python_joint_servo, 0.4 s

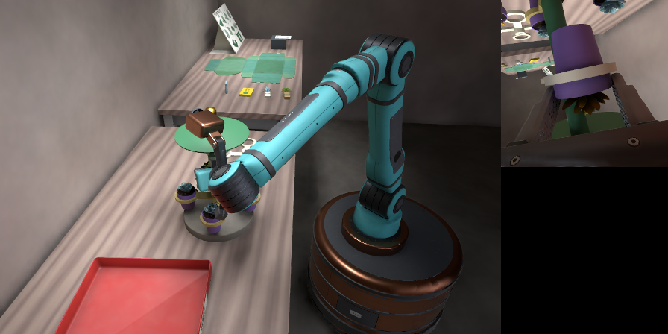R joints -29 14 97 -61 100 118, 718 143 229, 12 -92 -37, 99 13 0, 57. Base. Camera 779 913 747, -18 -81 -56, -97 22 -1
arm.servo_j([-0.505, 0.246, 1.688, -1.073, 1.753, 2.053])
arm.gripper.move(0.057)
base.move(0.000, 0.000, 0.000)

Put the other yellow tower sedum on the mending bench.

arm.servo_j([-0.526, 0.258, 1.680, -1.186, 1.831, 2.039])
arm.gripper.move(0.055)
